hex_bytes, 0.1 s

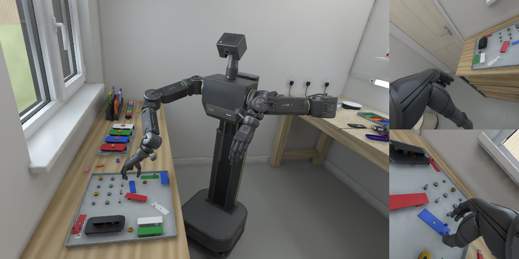R -242 676 892, 0 100 0, -94 0 -34, 39, tips 13 14 105, 19 65 106, 5 65 105, -8 34 56, -18 33 50. L 205 442 780, 0 100 0, 58 0 82, 81, tips 13 10 103, 18 -89 104, 3 -90 105, -11 -90 102, -24 -88 86. Base. Camera 1525, 3 42 91, 100 -8 0

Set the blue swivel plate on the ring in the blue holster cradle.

7FC8018508047F9802847800800800800800800800800800800800800800800800800800800800800800000800800800800800800800800800800800800800800800800800800
